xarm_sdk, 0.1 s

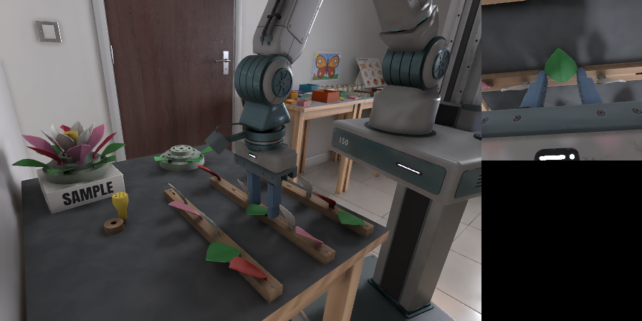R 494 105 818, -7 -2 -100, 27 -96 0, 40. Base. Camera 700 497 1080, -35 -86 -37, -93 36 2
arm.set_servo_cartesian([494.2, 105.2, 817.7, 179.8, 4.3, 15.7])
arm.set_gripper_position(308)
base.move(0.0, 0.0, 0.0)

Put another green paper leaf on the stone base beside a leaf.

arm.set_servo_cartesian([494.2, 104.3, 817.6, 179.9, 4.4, 15.7])
arm.set_gripper_position(302)
